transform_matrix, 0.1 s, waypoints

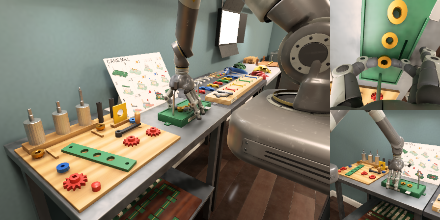R 538 -208 38, 0 -1 -100, -97 -24 0, 29, tips 0 -29 157, 30 99 175, 0 23 159, -30 99 175. Base. Camera 26 496 384, 61 -70 -37, -75 -66 0
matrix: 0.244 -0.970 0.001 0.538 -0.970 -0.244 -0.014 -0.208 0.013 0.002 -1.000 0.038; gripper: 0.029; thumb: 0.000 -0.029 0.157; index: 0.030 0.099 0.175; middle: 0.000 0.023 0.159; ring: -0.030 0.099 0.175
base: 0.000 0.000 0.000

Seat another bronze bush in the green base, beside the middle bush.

matrix: 0.244 -0.970 0.002 0.538 -0.970 -0.245 -0.016 -0.208 0.016 0.002 -1.000 0.032; gripper: 0.014; thumb: 0.000 -0.020 0.154; middle: 0.000 0.009 0.153
